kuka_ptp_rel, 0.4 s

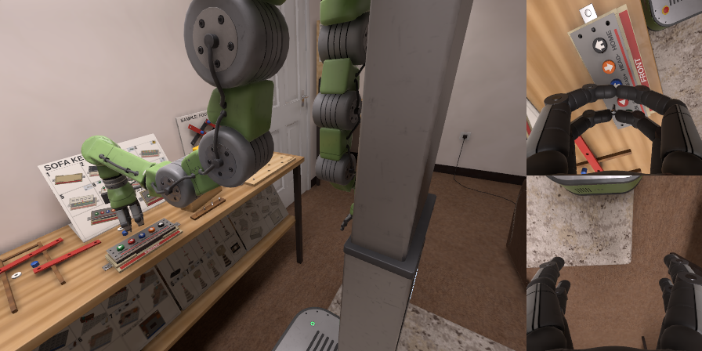R joints 94 -14 4 75 159 76 65, 65 -422 610, 0 0 -100, 100 -1 0, 126, tips 18 -74 147, 18 74 147, -18 74 147, -18 -74 147. L joints 10 10 39 54 133 133 98, 557 275 900, -2 -4 -100, -92 39 0, 0, tips 18 8 130, 18 -5 130, -18 -10 131, -18 9 131. Torso joints 764. Base. Camera -181 475 1330, 60 -68 -43, -78 -62 -9

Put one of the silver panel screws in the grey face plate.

R: PTP_REL {A1 0.06, A2 0.03, A3 -0.01, A4 -0.03, A5 0.02, A6 0.00, A7 -0.07}
L: PTP_REL {A1 5.40, A2 7.19, A3 -7.40, A4 -1.83, A5 2.77, A6 -4.03, A7 16.82}
